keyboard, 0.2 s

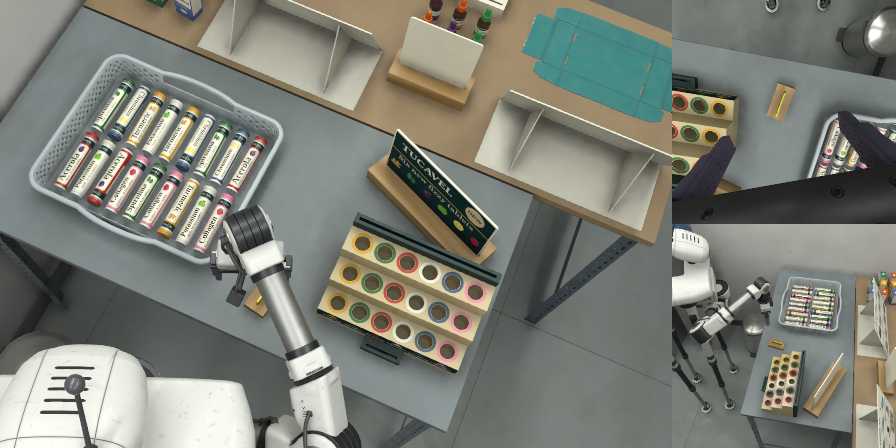R -56 1348 431, 0 100 0, -100 0 1, 110. Base. Camera 2494, 7 93 37, 100 -7 0

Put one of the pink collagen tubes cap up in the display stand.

B 28 8 0.8
